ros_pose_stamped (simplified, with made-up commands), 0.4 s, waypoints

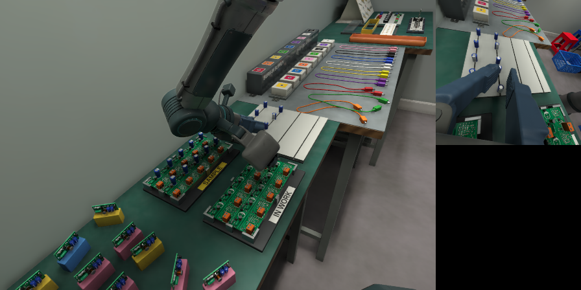R 603 38 58, -15 -84 -53, -99 17 1, 18. Base. Camera 285 518 424, 57 -57 -59, -75 -65 -9
pose: {position: {x: 0.6031, y: 0.0379, z: 0.0578}, orientation: {x: 0.564, y: -0.667, z: 0.310, w: 0.374}}
gripper: {position: 0.0184}
base: {forward: 0.0000, left: 0.0000, turn_left: 0.000}

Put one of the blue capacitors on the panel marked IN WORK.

pose: {position: {x: 0.6034, y: 0.0360, z: 0.0518}, orientation: {x: 0.570, y: -0.660, z: 0.310, w: 0.380}}
base: {forward: 0.0000, left: 0.0002, turn_left: 0.000}
